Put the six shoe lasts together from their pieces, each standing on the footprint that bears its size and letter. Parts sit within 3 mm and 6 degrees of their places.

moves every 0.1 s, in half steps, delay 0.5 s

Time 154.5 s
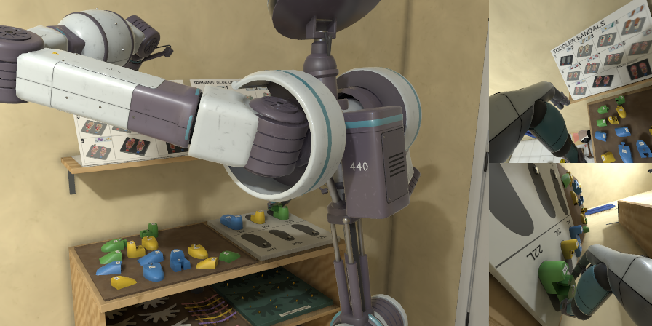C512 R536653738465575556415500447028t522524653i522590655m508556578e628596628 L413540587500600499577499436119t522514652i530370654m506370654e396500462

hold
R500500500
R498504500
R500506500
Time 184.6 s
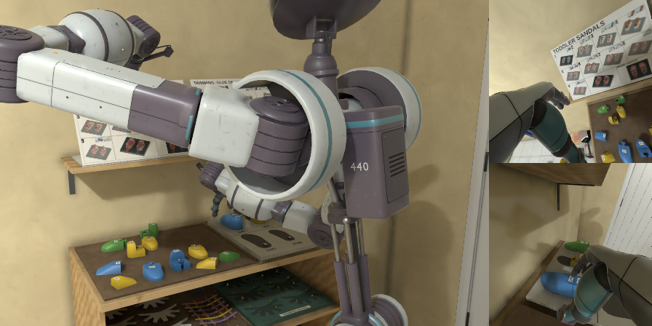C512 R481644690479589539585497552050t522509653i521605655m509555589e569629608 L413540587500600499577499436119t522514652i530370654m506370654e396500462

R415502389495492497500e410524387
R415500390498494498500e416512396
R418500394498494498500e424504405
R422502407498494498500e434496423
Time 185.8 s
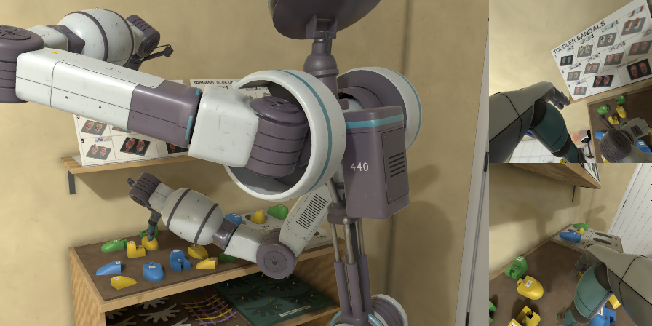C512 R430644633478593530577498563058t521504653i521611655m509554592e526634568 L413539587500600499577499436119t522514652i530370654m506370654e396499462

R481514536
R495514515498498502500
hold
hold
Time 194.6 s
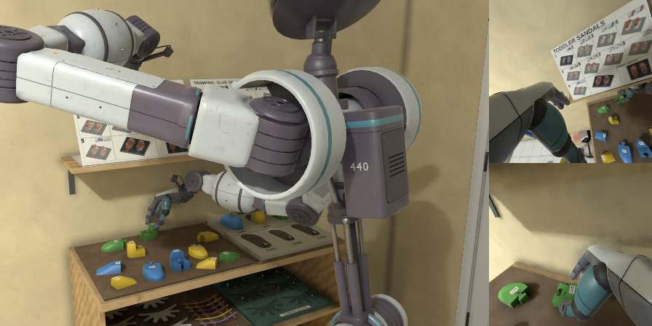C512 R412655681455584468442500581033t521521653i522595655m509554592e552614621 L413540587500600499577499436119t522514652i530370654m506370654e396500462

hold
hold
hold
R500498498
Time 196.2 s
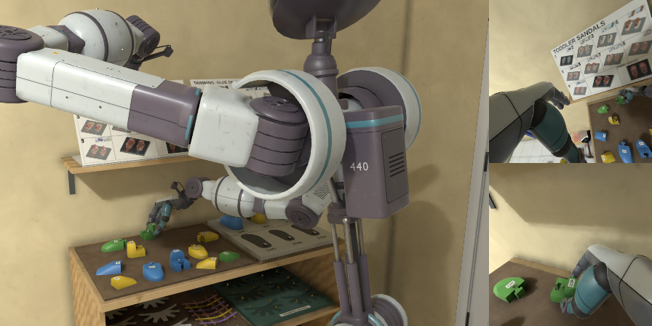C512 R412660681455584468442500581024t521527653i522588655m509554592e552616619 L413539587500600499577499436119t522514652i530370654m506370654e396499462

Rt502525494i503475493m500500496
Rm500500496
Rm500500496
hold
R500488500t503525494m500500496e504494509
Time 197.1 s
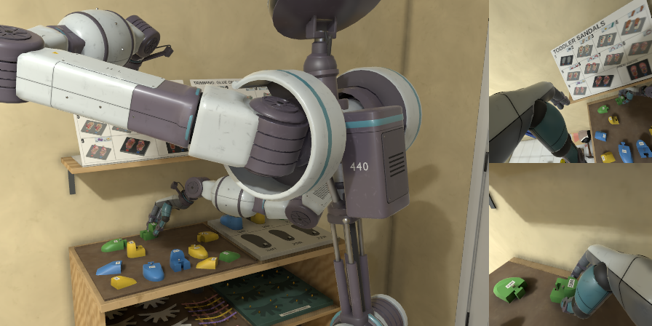C512 R412660681455584468442500581021t521528653i522586654m509554584e552616619 L413539587500600499577499436119t522514652i530370654m506370654e396499462

R549452421500524498500
R567462415500532500500
R588472431500536500500
R606482460498536500500
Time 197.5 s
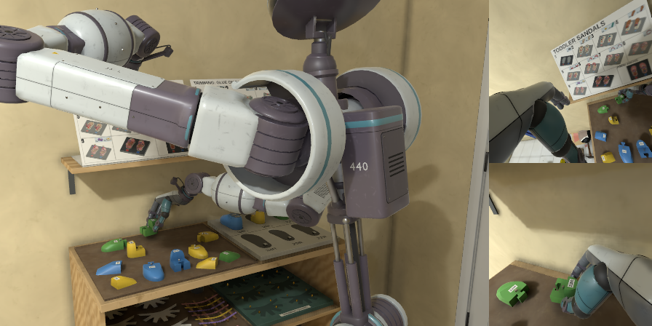C512 R412654681455584469443500582021t521528653i522586654m509554581e554615621 L413539587500600499577499436119t522514652i530370654m506370654e396499462

R622492488498536500500
R630500507498538498500e592528459
R633502514498538498500e590520462
R631502515500538498500e586516458
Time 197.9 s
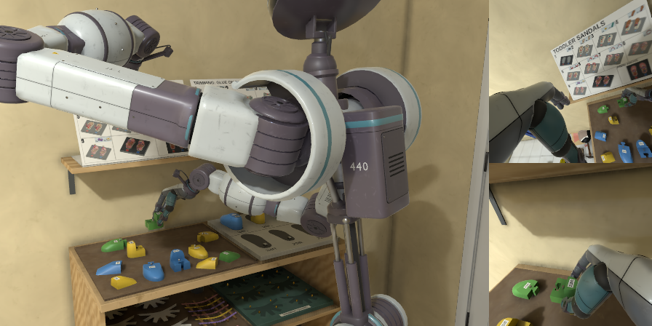C512 R422644667451584477457499590022t521528653i522586654m509555579e566624614 L413540587500600499577499436119t522514652i530370654m506370654e396500462

R631502515500538498500e581516455
R631502515500538498500e577514454
R632504517500538498500
R630502519500538498500
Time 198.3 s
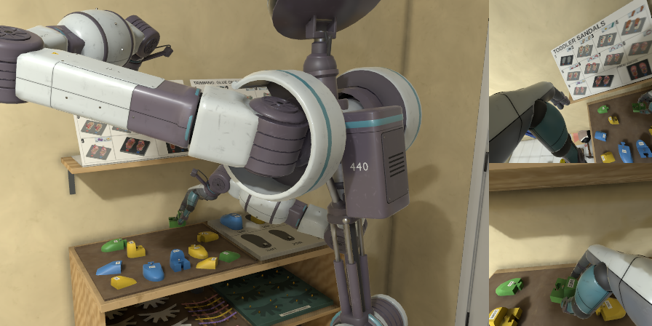C512 R446641663445583491483499598022t521528653i522586654m509555579e584632604 L413540587500600499577499436119t522514652i530370654m506370654e396500462

R630502517500538498500e564506451
R631504515500538498500e562502451
R631502515500538498500e557502450
R630502517500538498500e549502449
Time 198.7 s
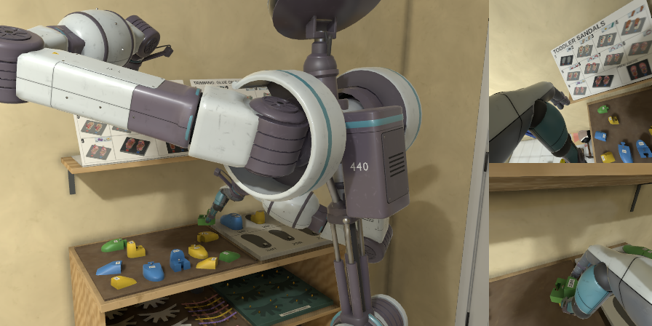C512 R473641667444583505510500600022t521528653i522586654m509555579e601635595 L413540587500600499577499436119t522514652i530370654m506370654e396500462

R630504517500538498500e545502450
R630504517500538498500e541500451
R630504517500540498500e535500452
R630502517500540498500e530500455
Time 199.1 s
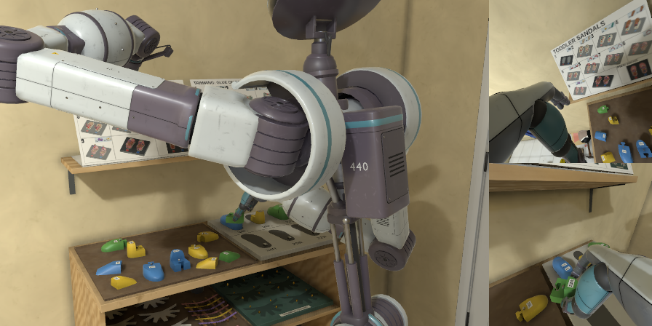C512 R500641671448583520535500594022t521528653i522586654m509555579e615636585 L413540587500600499577499436119t522514652i530370654m506370654e396500462

R630502517500540498500e526500458
R626506518500538498500e523502461
R618508517500536500500e518500466
R598522513500530498500
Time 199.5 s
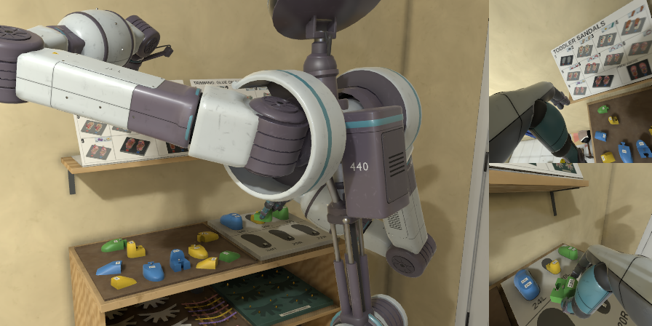C512 R526641675454583533558500581022t521528653i522586654m509555579e625637574 L413540587500600499577499436119t522514652i530370654m506370654e396500462

R567536511500520498500
R538548505500512498500
R515548501t504525494i503476494m500501499e500504482
R504536501
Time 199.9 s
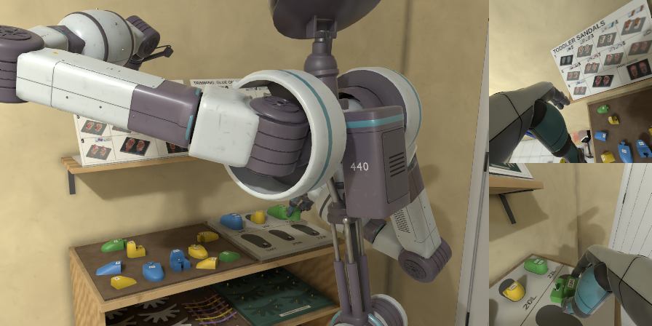C512 R550641679463583543576501565022t521528653i522586654m509555579e631636565 L413540587500600499577499436119t522514652i530370654m506370654e396499462

R500520500
R500508500
hold
hold
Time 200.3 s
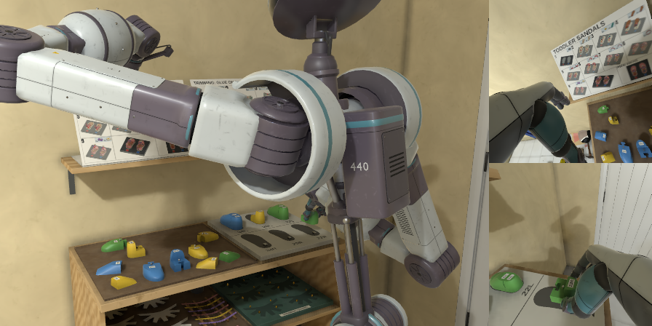C512 R568647681471583548587501550022t521528653i522586654m509555579e633637558 L414539587500600499577499436119t522514652i530370654m506370654e396500462

hold
hold
R502504500500500498500
R504508499499498496500
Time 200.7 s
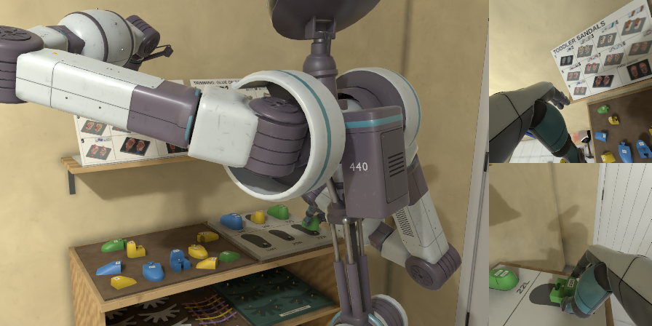C512 R569652681472583549587500549022t522528653i522586655m509556578e633637557 L413539587500600499577499436119t522514652i530370654m506370654e396500462

R504510497
R502508498502498498500
R500506500
R500506500500500500500
R500506500
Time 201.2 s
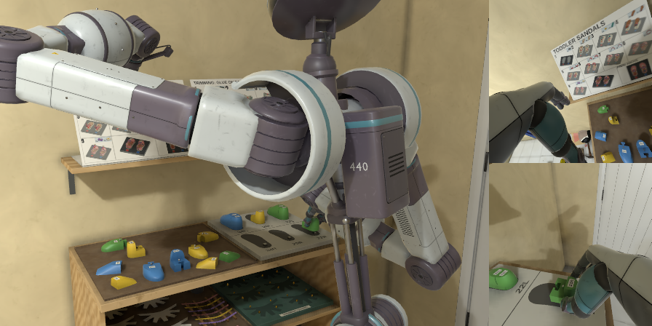C512 R569653681473583549587500549022t522528653i522586655m509556578e633637557 L413540587500600499577499436119t522514652i530370654m506370654e396500462

R500506500
R500506500
R500508500
R500508500
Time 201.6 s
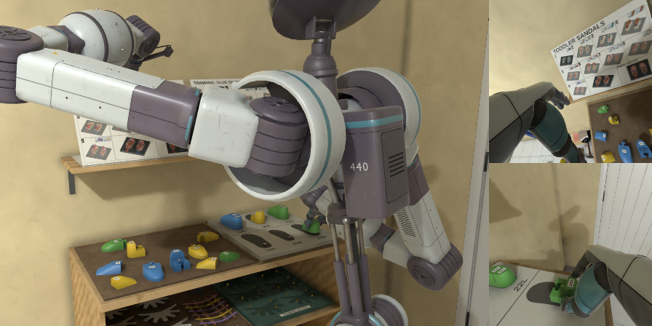C512 R569654681473583549586498551022t522528653i522586655m509556578e634637556 L413539587500600499577499436119t522514652i530370654m506370654e396500462

R500508500
R500508500
hold
hold
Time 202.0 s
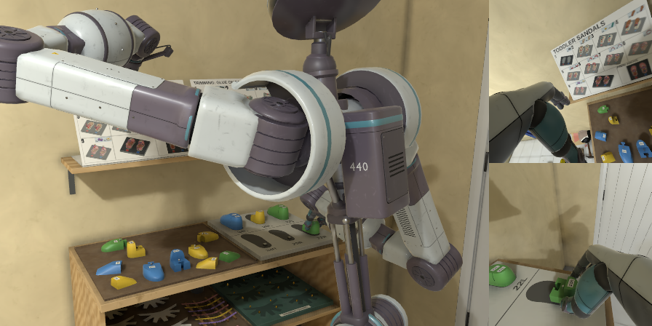C512 R569656681473583548586498550022t522528653i522586655m509556578e634637556 L413539587500600499577499436119t522514652i530370654m506370654e396500462

R500500500
hold
hold
hold
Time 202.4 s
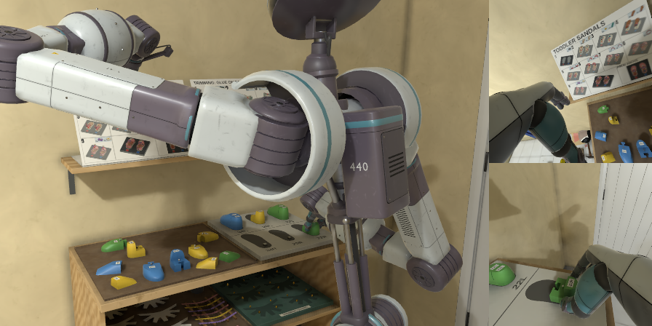C512 R569657681473583549586498550022t523528653i522586655m509556578e633637555 L413539587500600499577499436119t522514652i530370654m506370654e396500462

hold
hold
R500502500t500515497i502485497
Rt500503500i500497500
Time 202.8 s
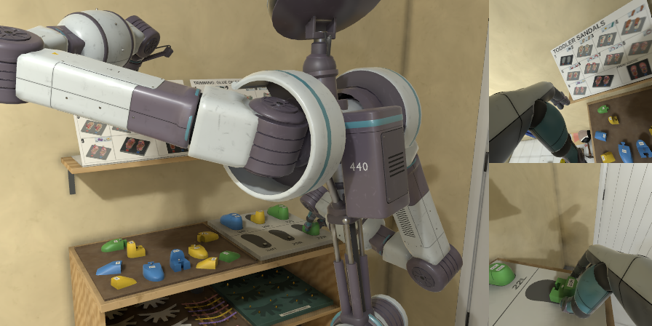C512 R569657681473583549586498550022t523528653i522586655m509556578e633637555 L413540587500600499577499436119t522514652i530370654m506370654e396500462

Rt500499500i500501500
hold
Rt500499500
R498496502i500501500
R498476502t500496500i499504500
R496456501t500493499i499509499m500499506
R484446493500496500500t499491499i499510499m500499507e500496520
R465446487500492500500t499490500i500510500m500500507e497496525
R432460475498486498500t499490500i500510500m500500507e485502527
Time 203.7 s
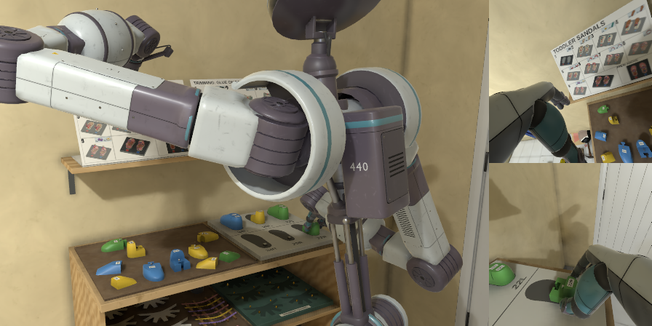C512 R569657681473583549586498550026t523525654i522588655m509556578e633637555 L413540587500600499577499436119t522514652i530370654m506370654e396500462

R402476467498480498500t499489500i500510500m500500507e473508526
R382492458498476498500t500489500i500510500e466512523
R375498458498474498500t500492500i500508500m500500503e460514524
R371500456498472500500t500496500e456514525
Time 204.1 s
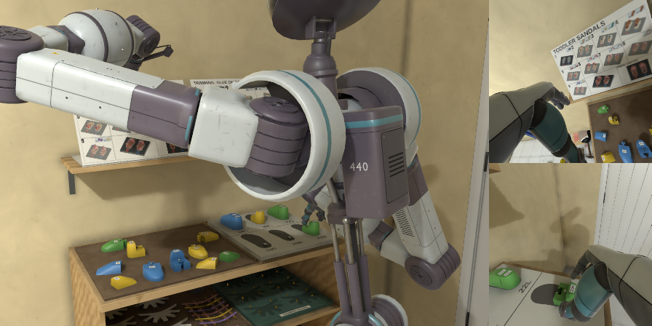C512 R567648680472583548586498552038t522518653i521598654m509555584e633637557 L413539587500600499577499436119t522514652i530370654m506370654e396500462

R373498456498472500500e452512526
R373498454498472500500e446512525
R373500456498472500500e442512526
R373502456496472501500e438512525
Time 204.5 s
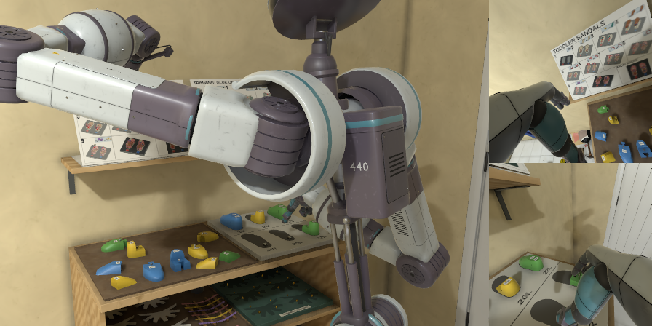C512 R550644674468584544579498562055t521506653i521609655m509555591e628639563 L413540587500600499577499436119t522514652i530370654m506370654e396500462

R373500456496472499500e434510525
R371498456498472500500e429508524
R373502456498472500500e429508522
R373502456498472500500e427508521
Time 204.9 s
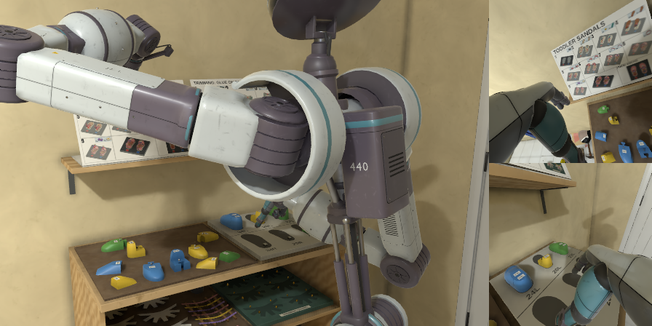C512 R523643665461585536566498575061t521502653i521613655m509555593e618641568 L413539587500600499577499436119t522514652i530370654m506370654e396499462

R371498456498472500500e421504522
R371500456498472500500e418500520
R373500456498474498500e418498518
R373500456498474498500e415496515
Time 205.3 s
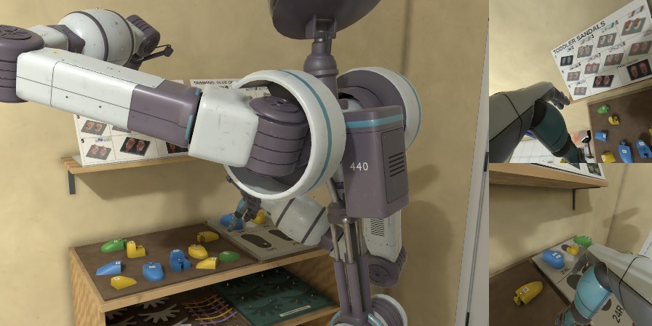C512 R493643654456586526548498588061t521502653i521613655m509555593e604644573 L413539587500600499577499436119t522514652i530370654m506370654e396499462

R371498456498472500500e415494515
R371500454498472500500e417490512
R371500456498472500500e415488513
R369498457498472500500e420472540
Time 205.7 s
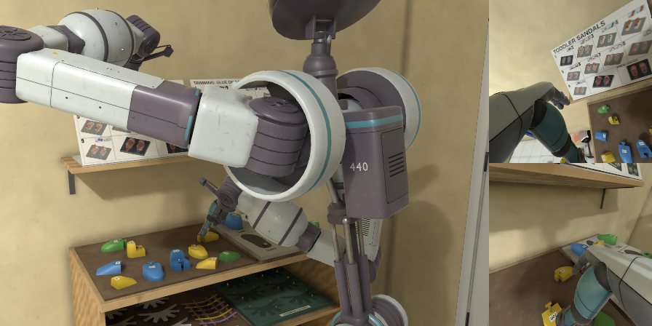C512 R467643644453587516530499595061t521502653i521613655m509555593e588645578 L413539587500600499577499436119t522514652i530370654m506370654e396500462

R373502458500474500500e424466550
R377498465500474500500e428458557
R383502476498474500500e430454557
R394502513498474500500e436452556
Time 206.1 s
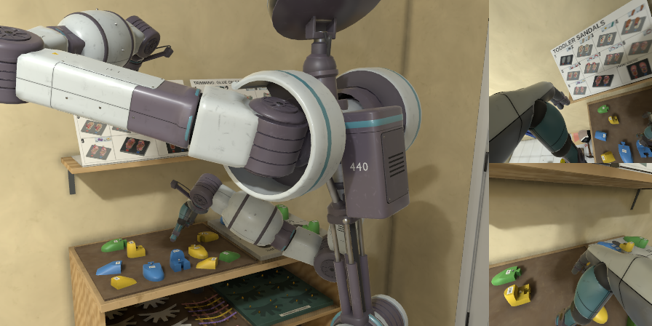C512 R440643634452588507512499599061t521502653i521613655m509555593e570643581 L413540587500600499577499436119t522514652i530370654m506370654e396500462

R404504552498472500500e441450551
R414504589498472500500e446444556
R424504611498472500500e451438561
R438508610498476500500e456442554
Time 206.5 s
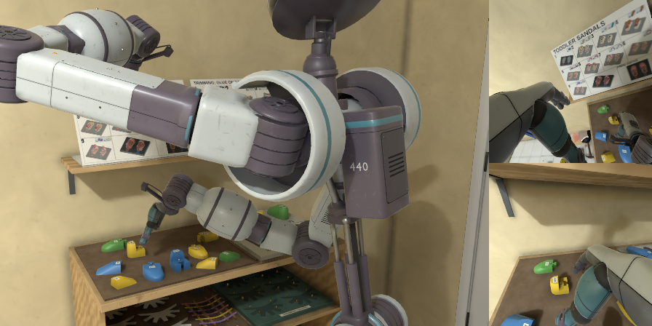C512 R418643627453588499496499600061t521502653i521613655m509555593e553637590 L413539587500600499577499436119t522514652i530370654m506370654e396500462

R450510596500480502500e462448542
R468514564500488502500
R485516536500494502500
R496516511
